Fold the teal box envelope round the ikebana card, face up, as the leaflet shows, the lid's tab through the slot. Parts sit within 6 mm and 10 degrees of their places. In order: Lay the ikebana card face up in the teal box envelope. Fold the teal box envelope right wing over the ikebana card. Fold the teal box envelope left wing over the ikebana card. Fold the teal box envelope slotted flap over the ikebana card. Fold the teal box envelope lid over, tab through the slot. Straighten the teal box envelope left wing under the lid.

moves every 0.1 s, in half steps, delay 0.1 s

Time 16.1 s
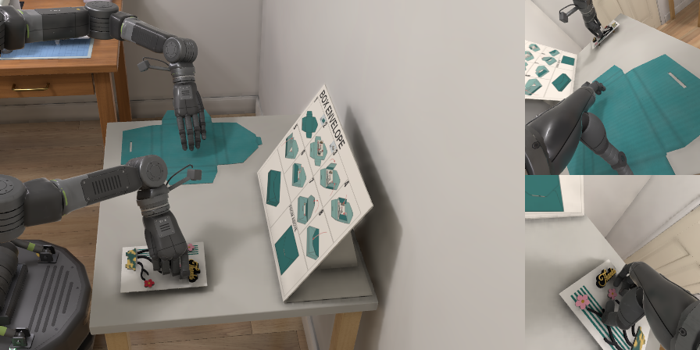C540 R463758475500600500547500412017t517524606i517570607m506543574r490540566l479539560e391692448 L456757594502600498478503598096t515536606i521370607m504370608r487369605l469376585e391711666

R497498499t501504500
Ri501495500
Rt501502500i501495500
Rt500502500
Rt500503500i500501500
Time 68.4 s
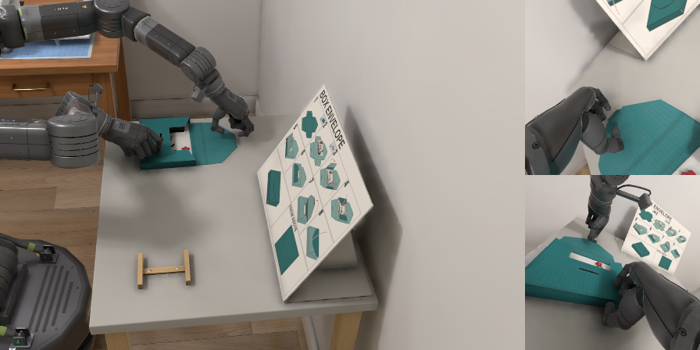C540 R434758571531594513595471486020t516522606i517572607m506543574r490540566l478539560e413692497 L489758595493600499401493510022t517478607i517427608m506456574r490460566l479461560e405697644

L513514501493500488500
Ri499500500 L508516499
L504514500
L502510499
Rt501500500
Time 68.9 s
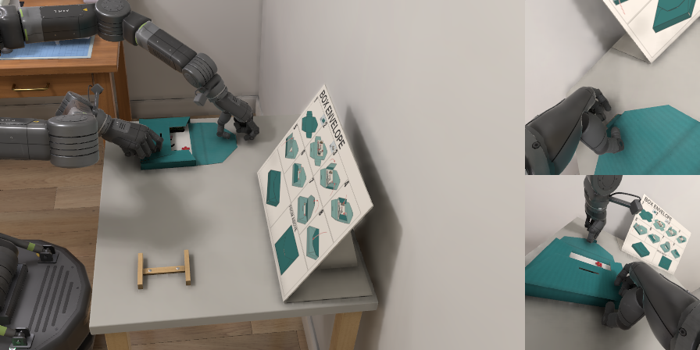C540 R434758571531594513595470486020t516522606i517572607m506543574r490540566l478539560e413692497 L493762595499600495400500510021t517479607i517428608m506456574r490460566l479461560e405700645

hold
Ri499499501
hold
L497498499t501495500i501505500
hold
Lt500496500i500505500
Lt500498500i500505500
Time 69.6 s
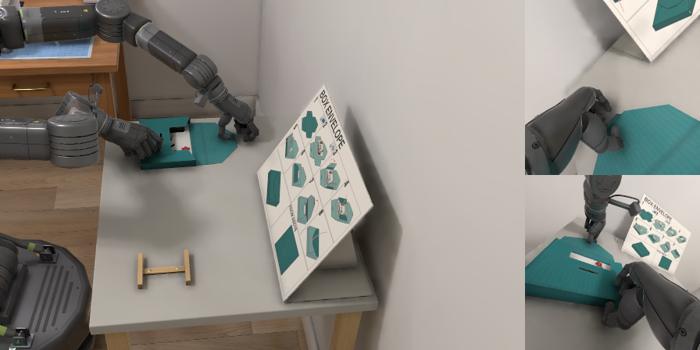C540 R434758571531594513595470486020t517522606i517572607m506543574r490540566l478539560e413692497 L493762595499600495400500510015t518474607i517432608m506456574r490460566l479461560e405700645

Li501505500
Rt501500501 Lt500498500i501505500
Lt500497500i501505500
Ri499500502 Lt500496500i500505500
Lt500496500i500505500
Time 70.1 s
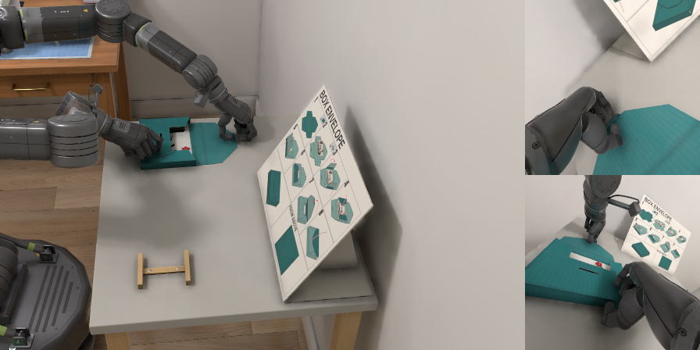C540 R434758571531594513595470486021t517522607i517572607m506543574r490540566l478539560e413692497 L493762595499600495400500510008t517471607i518440608m506456574r490460566l479461560e405700645

Lt500496500i500505500
Rt500500499 Lt500496500i501505500
Lt500496499i501505499
Lt500496499i500504499
Rt499500500i499501501 Lt500497500i500503500
